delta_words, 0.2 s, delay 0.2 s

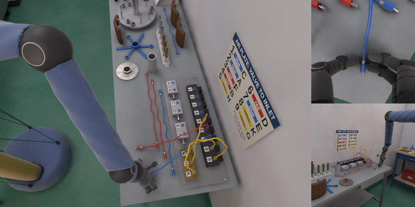R -58 1037 142, 15 99 7, 47 0 -88, 20, tips 0 -22 159, 15 21 160, -15 20 160. Base. Camera 1041, -1 88 47, 100 1 0

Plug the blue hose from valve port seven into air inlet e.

R right 2 up 2 away 1 close 11t500505500i500493500m500493500 B500500500
